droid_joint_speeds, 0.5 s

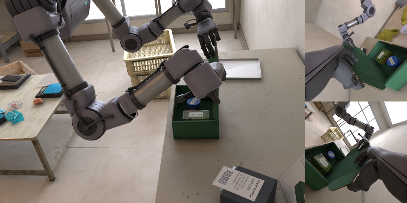R joints 14 16 110 75 -90 -75, 495 -156 1010, 34 39 -86, -11 92 37, 62, tips 14 7 124, 24 84 125, 5 85 125, -11 40 66, -27 38 60. L joints 19 7 106 69 -98 -79, 507 110 1010, 30 -42 -86, 20 91 -37, 62, tips 14 -8 125, 24 -85 125, 5 -84 125, -11 -40 67, -27 -38 60. Torso joints 532. Base. Camera 428 -961 1512, -14 83 -54, 99 8 -13

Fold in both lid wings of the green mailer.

[-0.28, -0.04, 0.28, -0.22, 0.44, 0.69, 0.37, 0.002, 0.002, 0.001, 0.000, 0.000, 0.000, 0.000, 0.000, 0.002, 0.000, 0.000, 0.000, 0.000, 0.000, 0.000, -0.27, -0.05, 0.30, -0.18, 0.41, 0.66, 0.36, 0.000, -0.002, 0.000, 0.000, 0.000, 0.000, 0.000, -0.002, -0.001, 0.000, 0.000, 0.000, 0.000, 0.000, 0.000, 0.000, 0.000, 0.000, 0.000]
